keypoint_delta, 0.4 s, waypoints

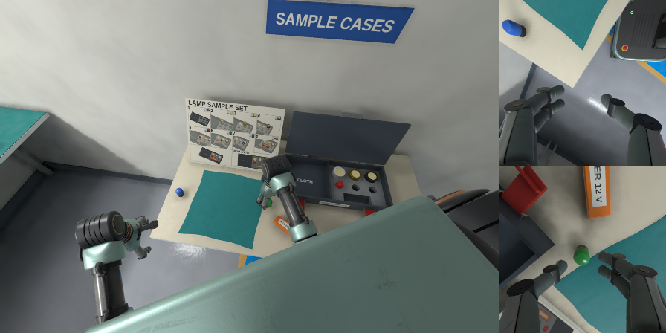R 80 742 322, 0 100 0, -70 0 -71, 45, tips 0 -32 146, 12 31 147, -12 31 147. L -346 682 155, -5 99 14, 34 15 -93, 53, tips 0 36 146, 12 -35 146, -12 -35 146. Base. Head -20 57. Camera 808, 0 84 54, 100 0 0

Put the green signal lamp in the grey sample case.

R506527501496501506499501492t500499500i500501500m500501500 L500500500501501496498499504t500500500i500500500m500500500 B500500500
